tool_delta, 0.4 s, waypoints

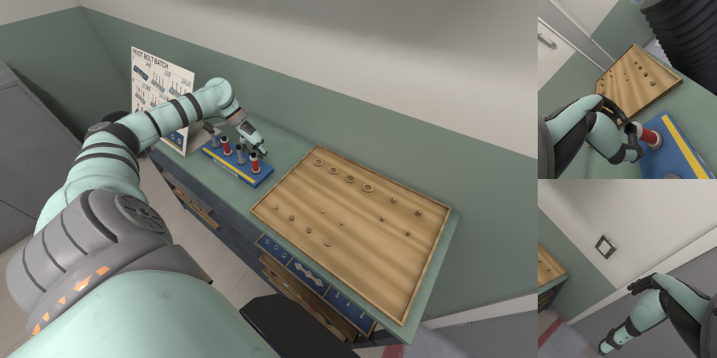R 505 74 -25, 0 100 0, 64 0 76, 81, tips 13 -10 103, 18 89 104, 3 90 105. L -74 488 493, -1 100 0, -87 -1 49, 13, tips 14 -21 90, 14 -57 92, 6 -37 56. Base. Head 40 47. Camera 581, -5 78 63, 100 6 0

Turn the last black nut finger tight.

R500499499500500500500 L500504500500501402500t500500500i500500500m500500506 B500499500
